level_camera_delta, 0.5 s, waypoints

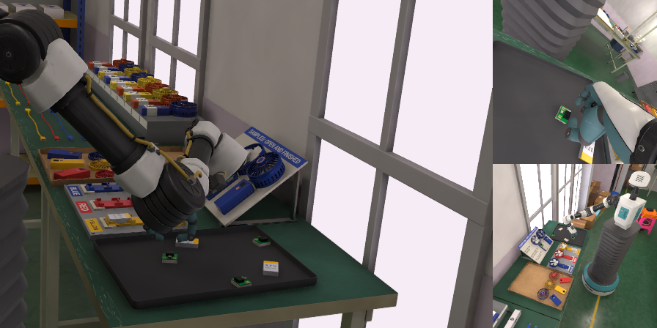R -108 605 1425, 0 100 0, -100 0 -8, 15, tips 17 26 106, 17 68 108, 6 44 75, -10 40 66, -21 39 60. Base. Camera 645, 3 28 96, 100 -9 0

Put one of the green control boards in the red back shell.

R501529500501503500499t500500500i500500499m500500500r499500500l500500500
